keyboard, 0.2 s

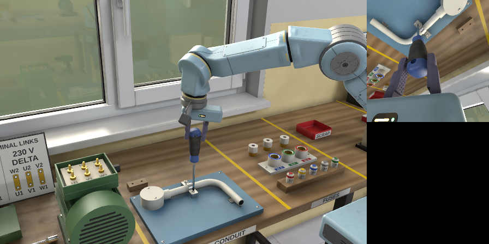R 20 430 842, -10 99 1, -99 -10 2, 32. Base. Camera 651, 0 42 91, 100 -1 0

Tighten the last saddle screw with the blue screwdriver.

> x32
